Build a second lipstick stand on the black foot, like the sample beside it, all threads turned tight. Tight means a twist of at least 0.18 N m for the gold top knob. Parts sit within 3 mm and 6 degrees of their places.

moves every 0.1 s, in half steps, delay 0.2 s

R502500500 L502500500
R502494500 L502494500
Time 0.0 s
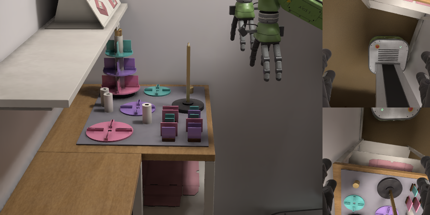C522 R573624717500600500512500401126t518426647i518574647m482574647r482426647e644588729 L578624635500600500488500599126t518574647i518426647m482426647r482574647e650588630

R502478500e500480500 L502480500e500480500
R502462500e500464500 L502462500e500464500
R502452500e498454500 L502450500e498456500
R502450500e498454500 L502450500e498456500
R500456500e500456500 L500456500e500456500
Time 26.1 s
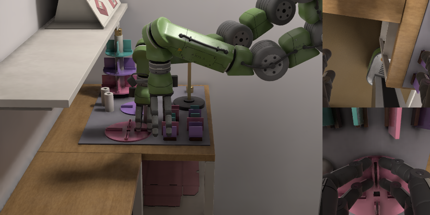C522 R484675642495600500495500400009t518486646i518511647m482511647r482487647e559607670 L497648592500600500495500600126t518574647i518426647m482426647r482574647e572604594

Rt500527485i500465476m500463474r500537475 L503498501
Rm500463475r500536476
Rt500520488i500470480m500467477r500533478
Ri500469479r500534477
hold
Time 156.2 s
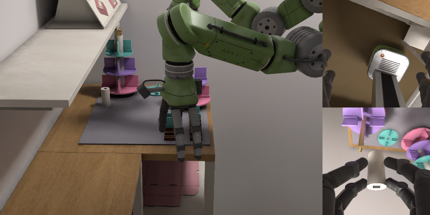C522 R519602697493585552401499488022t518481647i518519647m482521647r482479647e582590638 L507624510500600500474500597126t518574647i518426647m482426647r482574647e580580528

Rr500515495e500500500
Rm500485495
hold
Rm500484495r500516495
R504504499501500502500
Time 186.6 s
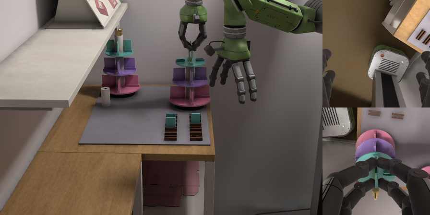C522 R525620692498599513400499493000t518495646i518508646m482508647r482492647e592584715 L547624590500600500456500590126t518574647i518426647m482426647r482574647e614580621

Rt500503499i500496499
hold
R502500502
R502506504498498502500
R504512506498496502500t500502499
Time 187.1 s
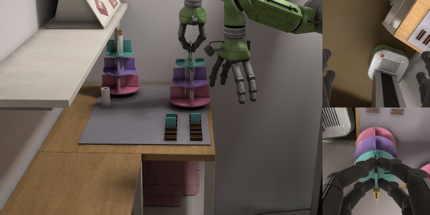C522 R525621693499599514400499496000t518495646i518508646m482508647r482492647e592584715 L547624589500600500456500590126t518574647i518426647m482426647r482574647e614580621

R504516504e506512504
R502516502e506504502
R502510500e504502502
Re502502500
hold
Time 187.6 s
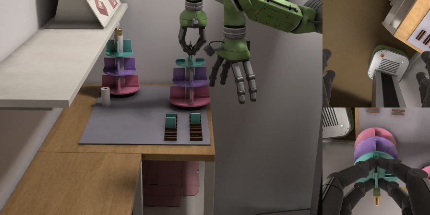C522 R525624693498599513400498494000t518495646i518508646m482508647r482492647e593586716 L547624589500600500456500590126t518574647i518426647m482426647r482574647e614580621

hold
R502502502
R502506500
R502508500e500500500
R502506498e500498500
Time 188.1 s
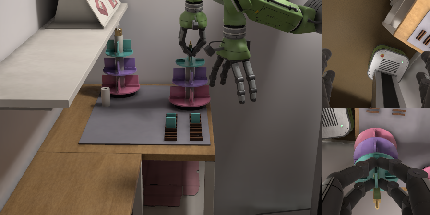C522 R525626693498599514400499494000t518495646i518508646m482508647r482492647e593587716 L547624589500600500456500590126t518574647i518426647m482426647r482574647e614580621

R502502500500500502500e500498500
Rt500502499i500497499e500500500
Rt500499499i500499499m500497498r500503498
Rt500493500i500504500m500503499r500497499
Rt500490500i500508500m500507499r500494499
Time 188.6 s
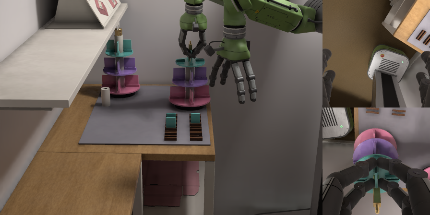C522 R525627693497599514400498494000t518494646i518508646m482508647r482492647e594587716 L547624589500600500456500590126t518574647i518426647m482426647r482574647e614580621

Rt500492501i500507501m500507500r500493500
hold
hold
Rm500501500r500499500
hold
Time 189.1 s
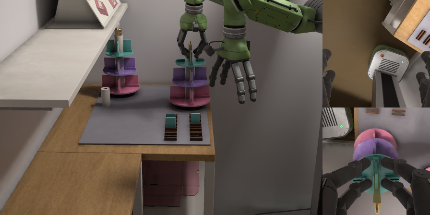C522 R525627693497599514400498494014t518485647i518515647m482515647r482485646e594587716 L547624589500600500456500590126t518574647i518426647m482426647r482574647e614580621

hold
R500500504500500498500
R500500504500502496500t500503500i500497500m500497500r500502500
Rt500506500i500495500m500495500r500505500
R500498502i500495500m500495500
Rt500506500i500495500m500495500r500505500
Rt500506500i500495500m500495500r500505500
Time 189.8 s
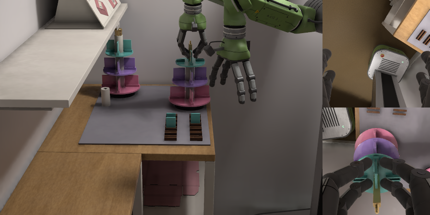C522 R525627693499599513400500495006t518490647i518511647m482512647r482488647e593586716 L547624589500600500456500590126t518574647i518426647m482426647r482574647e614580621

Rt500505500i500495500m500495500r500505500
Ri500495500m500495500r500505500
Rt500503498i500495498m500495498r500504498
Rt500504498i500495497m500494497r500505497
Ri500495497
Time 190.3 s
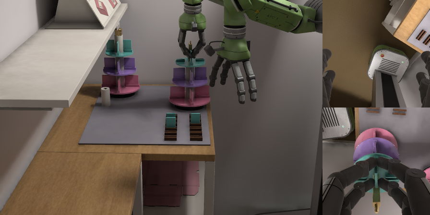C522 R525627693499599514400500495000t518494647i518507648m482508648r482491647e593586716 L547624589500600500456500590126t518574647i518426647m482426647r482574647e614580621

hold
hold
R504498500
R504498498
hold
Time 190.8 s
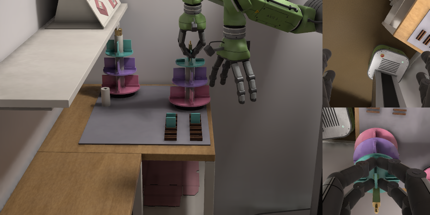C522 R525627693499599514400500495000t518495647i518507647m482507647r482491646e593586716 L547624589500600500456500590126t518574647i518426647m482426647r482574647e614580621

R502502500
Rt500503498i500496498e500482500
Rt500502498m500496498e500480500
Rt500499499i500499499m500498499r500502499
Rt500494500i500505500m500504500r500497500
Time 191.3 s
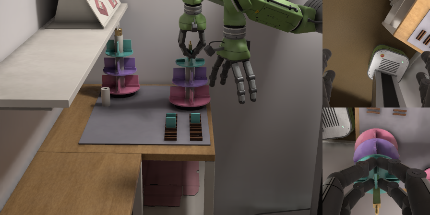C522 R525627692499599514400500495000t518495647i518507647m482507647r482491646e593586715 L547624589500600500456500590126t518574647i518426647m482426647r482574647e614580621

Rt500491500i500508500m500507500r500494500
Rt500492500i500508500m500507500r500494500
Ri500505500
Re498490500
Re498490500
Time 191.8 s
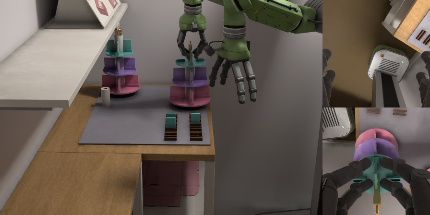C522 R525627693499599514400500495014t518485646i518515646m482514647r482485646e593585716 L547624589500600500456500590126t518574647i518426647m482426647r482574647e614580621

Re498490500
Re498490500
Re498490500
hold
R502498502500500500500
hold
R502496502
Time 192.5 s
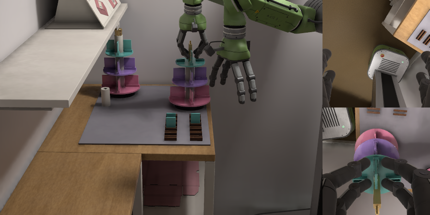C522 R525627693499599514400500495015t518484646i518515646m482515647r482485646e593584716 L547624589500600500456500590126t518574647i518426647m482426647r482574647e614580621

R502482502
R502468500500498500500
R505462488500488500500
R510466471500474500500
R515484451500454500500
R518506433500438500500
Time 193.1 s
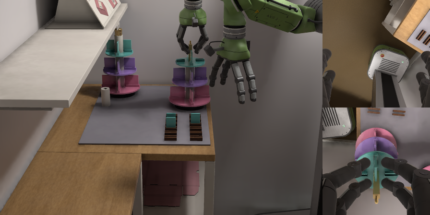C522 R525622692499599514400500491015t518484646i518515646m482515647r482485646e593581715 L547624589500600500456500590126t518574647i518426647m482426647r482574647e614580621

R515530425500426500500
R513550423500420500500
R509570425498416500500
R505584428498416500500
R504598432498418500500
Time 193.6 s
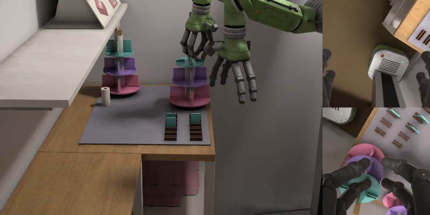C522 R528627673491599511425501434015t518484646i518515646m482515647r482484646e594585710 L547624589500600500456500590126t518574647i518426647m482426647r482574647e614580621

R502606438498420500500
R501606448496434500500
R501598460496450502500
R502578476496468502500
R503556490498484502500
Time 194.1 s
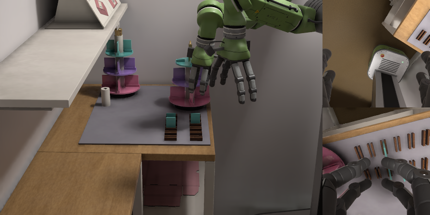C522 R528653656487599503483501401015t518484646i518515646m482515647r482484646e593593706 L547624589500600500456500590126t518574647i518426647m482426647r482574647e615580621

R502528498498494500500
R502510502
R500500504
hold
hold
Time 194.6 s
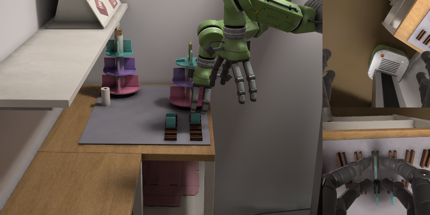C522 R529663653487599501495500400015t518484646i518515646m482515647r482484646e593595705 L547624589500600500456500590126t518574647i518426647m482426647r482574647e615580621

hold
R500510502e500514500
R502522502498500502500e502516502
R502526502
R502520500
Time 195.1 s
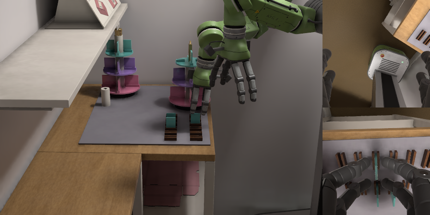C522 R529666653486599501494500400015t518484646i518515646m482515647r482484646e593597706 L547624589500600500456500590126t518574647i518426647m482426647r482574647e614581621

R502514502
hold
hold
Rt500502500i500498500m500497500r500502500
Rt500504500i500496500m500495500r500505500
Ri500496500m500495500
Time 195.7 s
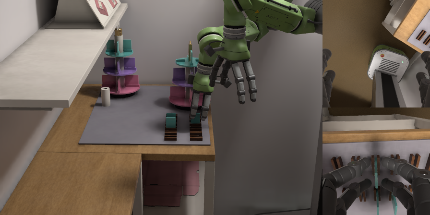C522 R529669653486599500494499400014t518485646i518515646m482515647r482485646e594597706 L547624589500600500456500590126t518574647i518426647m482426647r482574647e614581621

Rt500504500i500495500m500495500r500505500
Rt500504500i500495500m500495500r500505500
Rt500504500i500495500m500495500r500505500
Rt500504501i500495500m500495500r500505500
Rt500504500i500496500m500499499r500500499
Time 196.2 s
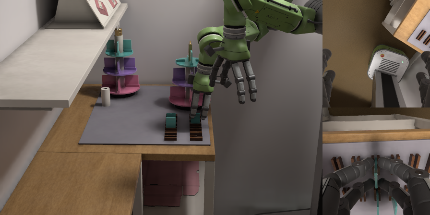C522 R529669653486599500494499400003t518491646i518509647m482509647r482491647e594597706 L547624589500600500456500590126t518574647i518426647m482426647r482574647e614581621

Rt500500499i500499500m500496499r500503499
Rt500503498i500494497m500491496r500509496
Rt500503498r500509497
Rt500507497i500489494m500486493r500514494
Rt500502499i500497498m500493497r500506497
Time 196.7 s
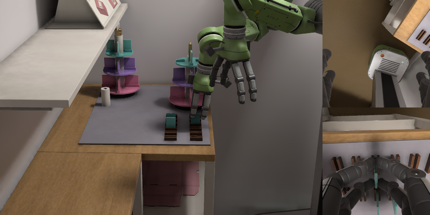C522 R529669653486599500494499400000t518493646i518506646m482508647r482492647e594597706 L547624589500600500456500590126t518574647i518426647m482426647r482574647e614581621

R502496502
R502486502i500497499r500506498
R500474502
R500464502
R504454508
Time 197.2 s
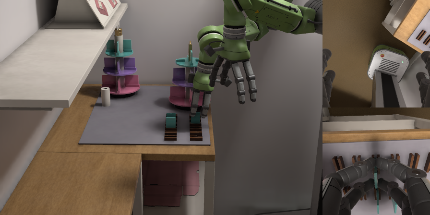C522 R528666653486599500494499400000t518493646i518506646m482507647r482491647e594597706 L547624589500600500456500590126t518574647i518426647m482426647r482574647e614581621

R507434522
R512414539500498500500
R520400561500496500500
R529396576502494500500
R534400588502494500500
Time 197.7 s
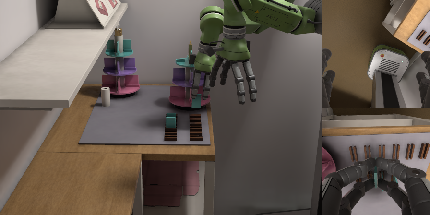C522 R530651659485599499495499400000t518493646i518506646m482507647r482491647e596595709 L547624589500600500456500590126t518574647i518426647m482426647r482574647e614581621

R536406596502494498500
R533414604502494498500
R523424611502494498500
R507442610502494500500
R492462603502494500500
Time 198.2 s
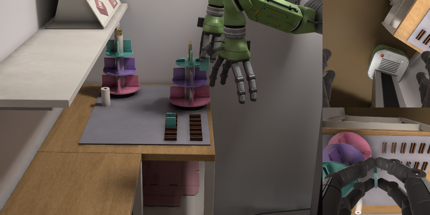C522 R538626683485599498501498400000t518493646i518506646m482507647r482491647e608589721 L547624589500600500456500590126t518574647i518426647m482426647r482574647e614581621

R483488581502494498500e510480507 Le500502500
R481508555
R490512527
R497506508
hold
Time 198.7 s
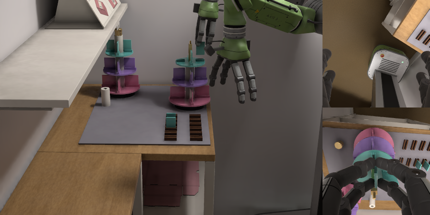C522 R535621704486599498506498400000t518493646i518506646m482507647r482491647e614584725 L547624589500600500456500590126t518574647i518426647m482426647r482574647e614581621

hold
hold
hold
hold
R500506502502500500500
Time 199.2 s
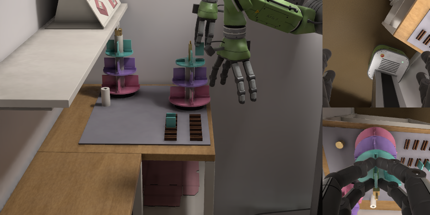C522 R535621704486599498505499400000t518493646i518506646m482507647r482491647e614584725 L547624589500600500456500590126t518574647i518426647m482426647r482574647e614581621

R500514500504502500500
R502518500
R502514500
R502508500
hold
hold
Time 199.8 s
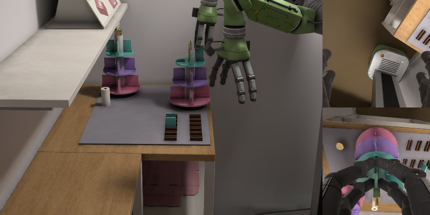C522 R535625704486599500504501400000t518493646i518506646m482507647r482491647e614586725 L547624589500600500456500590126t518574647i518426647m482426647r482574647e614581621

hold
R502504502
R504508502
R504508502
R504506500
hold
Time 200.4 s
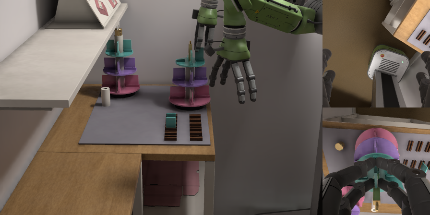C522 R535626704486599500505501400000t518493646i518506646m482507647r482491647e614586726 L547624589500600500456500590126t518574647i518426647m482426647r482574647e614581621

R502500500
Rt500499500i500500499m500497498r500504498
Rt500495500i500505500m500503499r500498499
Rt500493501i500509501m500507500r500494500
Rt500494501m500507500r500493500
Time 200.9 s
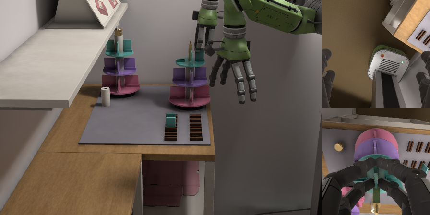C522 R535627704486599500505501400000t518492646i518506646m482508647r482491647e614587726 L547624589500600500456500590126t518574647i518426647m482426647r482574647e614581621

Rm500506500
Rm500503500r500498500
Rm500501500
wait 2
R504484500
R504468498
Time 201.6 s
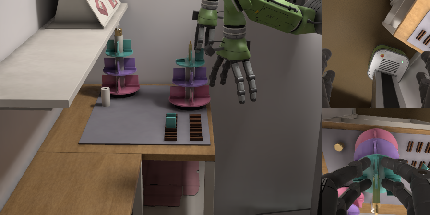C522 R535627704486599500505501400013t518485647i518515647m482515647r482485647e614587726 L547624589500600500456500590126t518574647i518426647m482426647r482574647e614581621

R509462489
R514466473500502500500
R517482447500504500500
R511502423500506500500
R492526406500506500500
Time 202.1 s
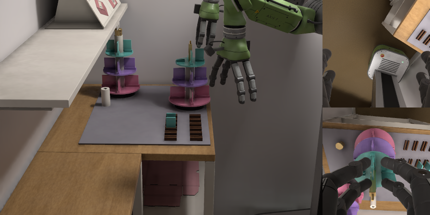C522 R536620701486599500504501400014t518485647i518515647m482515647r482485647e614584725 L547624589500600500456500590126t518574647i518426647m482426647r482574647e614581621

R472542398498506500500
R452554403498506500500
R440562412
R435570422498504500500
R433574430
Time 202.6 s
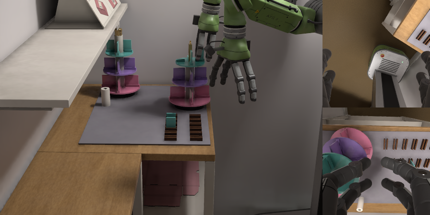C522 R531629675486599502498502400014t518485647i518515647m482515647r482485647e598589714 L547624589500600500456500590126t518574647i518426647m482426647r482574647e614581621

R434580438496502502500
R434586446496502502500
R445586459496502502500
R458582471496502502500
R475568484
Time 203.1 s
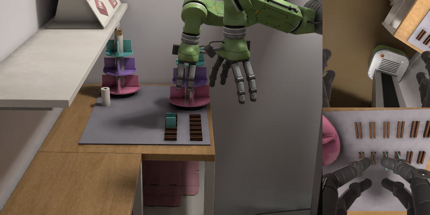C522 R513650658487599502496502400014t518485647i518515647m482515647r482485647e582590702 L547624589500600500456500590126t518574647i518426647m482426647r482574647e614581621

R488548493
R498526500
hold
hold
hold
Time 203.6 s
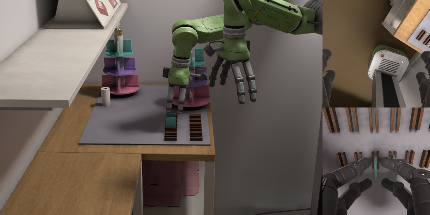C522 R509663654487599501495501400014t518485647i518515647m482515647r482485647e579591699 L547624589500600500456500590126t518574647i518426647m482426647r482574647e614581621

hold
hold
R498498502
hold
hold
hold
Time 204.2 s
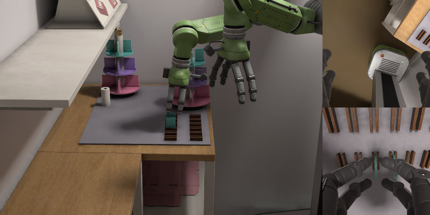C522 R508664654486599501495500400014t518485647i518515647m482515647r482485647e579591699 L547624589500600500456500590126t518574647i518426647m482426647r482574647e614581621

R502510504500500502500
R502522504
R502526502
R502522502
R502512502
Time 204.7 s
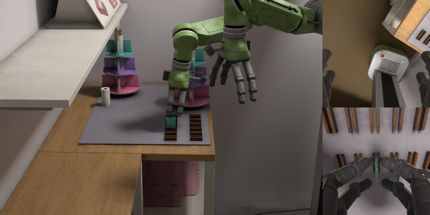C522 R508667654486599501495500400014t518485647i518515647m482515647r482485647e579591699 L547624589500600500456500590126t518574647i518426647m482426647r482574647e614581621

hold
hold
Rt500504500i500496500m500497500r500503500
Rt500506500i500494500m500495500r500505500
Rt500506500m500495500r500505500
Rt500506500i500494500m500495500r500506500
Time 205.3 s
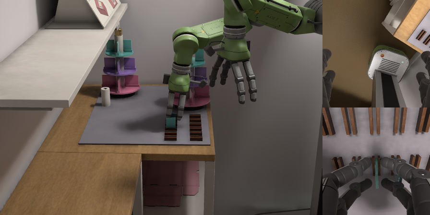C522 R508669654486599501495500400008t518488647i518512647m482513647r482487647e579592699 L547624589500600500456500590126t518574647i518426647m482426647r482574647e614581621

Rt500506500i500494500m500495500r500506500
Rm500495500r500506500
Rt500502499i500497499m500498499r500502499
Rt500504497i500493496m500494497r500506497
hold
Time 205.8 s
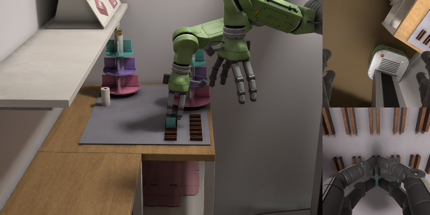C522 R508669654486599501495500400000t518494648i518507648m482509648r482492648e579592699 L547624589500600500456500590126t518574647i518426647m482426647r482574647e614581621

Rt500504498i500494497
Rm500495498
R500496502
R502486502
R502476502500498500500i500495498
R502466504
R501454508500496500500t500503499
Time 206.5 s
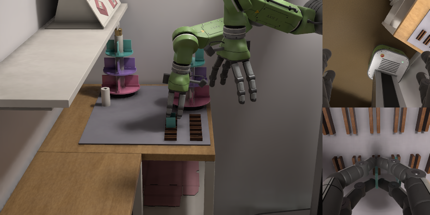C522 R508667654486599501495500400000t518494647i518506647m482509647r482492647e579592699 L547624589500600500456500590126t518574647i518426647m482426647r482574647e614581621

R499434522500486500500i500496498
R498416536500476500500t500503498
R496404560500464500500
R495400582502452500500
R494404597502444500500
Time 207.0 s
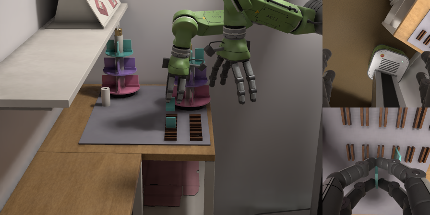C522 R508651660485599499508500400000t518494646i518507647m482509647r482492647e582591705 L547624589500600500456500590126t518574647i518426647m482426647r482574647e614581621

R495412605502442498500
R495420613502438498500
R499428616502436500500
R508436622502430500500t500502499
R516442621502424500500
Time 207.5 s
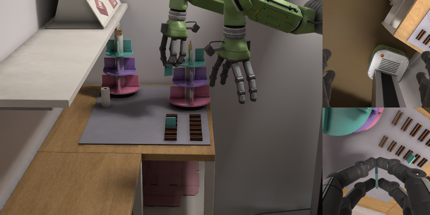C522 R506628685488599492556500417000t518494646i518507647m482509647r482492647e585585716 L547624589500600500456500590126t518574647i518426647m482426647r482574647e614581621

R529454610502420500500
R544470595502418500500
R556490567502424500500
R561508538502432500500e537496512
R553524511502448500500e534514504
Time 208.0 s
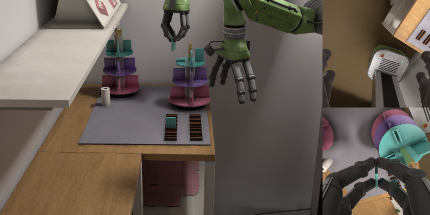C522 R513616713494599486596501472000t518494646i518506646m482509647r482492647e592576725 L547624590500600500456500590126t518574647i518426647m482426647r482574647e614581621

R540530494500464498500
R522522493500482498500
R508508498
hold
R502498502500500500500
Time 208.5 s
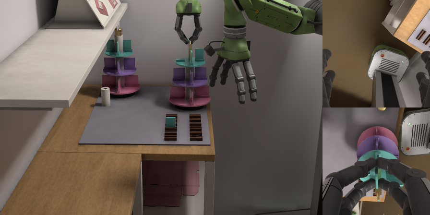C522 R523621714500599485600501506000t518494646i518506646m482509647r482492647e598579725 L547624589500600500456500590126t518574647i518426647m482426647r482574647e614581621

hold
hold
R506508498
R506514496502502500500
R506518498i500497498
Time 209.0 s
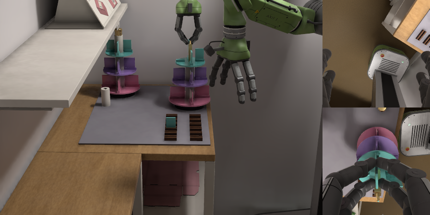C522 R523621715500599485600501506000t518494646i518506646m482509647r482492647e598579725 L547624590500600500456500590126t518574647i518426647m482426647r482574647e614581621

R504516500
hold
hold
hold
R502500500
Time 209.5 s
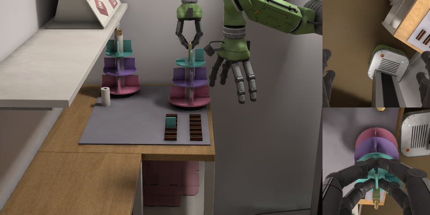C522 R524625714500599486600501505000t518494646i518507646m482509647r482492647e599581725 L547624589500600500456500590126t518574647i518426647m482426647r482574647e614581621

hold
R500502502
R500506504
R502508504
R502506502
R502502502
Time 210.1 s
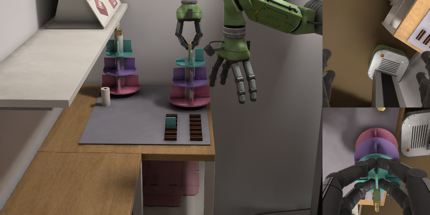C522 R524626714500599486600501505000t518494646i518507646m482509647r482492647e599581725 L547624589500600500456500590126t518574647i518426647m482426647r482574647e614581621

Rr500505498
Rt500499499i500500499m500498498r500502498
Rt500493500i500506500m500503499r500497499
Rt500490501i500510501m500506500r500493500
Rm500506501r500493501
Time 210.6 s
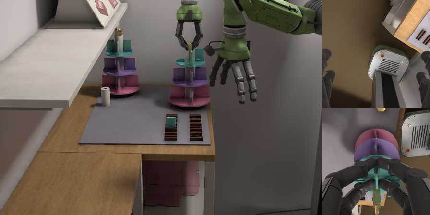C522 R524627715500599486600501505000t518492646i518508646m482510646r482492646e599582725 L547624589500600500456500590126t518574647i518426647m482426647r482574647e614581621

Ri500505501
Rt500499500
Rm500501500r500499500
hold
Rt500501500i500499500
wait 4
R504498500
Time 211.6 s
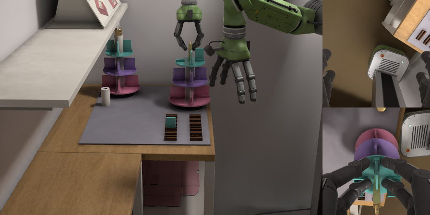C522 R524627715500599486600501505014t518485647i518515647m482515647r482485647e599582725 L547624589500600500456500590126t518574647i518426647m482426647r482574647e614581621

hold
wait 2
R500484500
R500466500500502500500
R500450500500506500500
R502442498500512500500
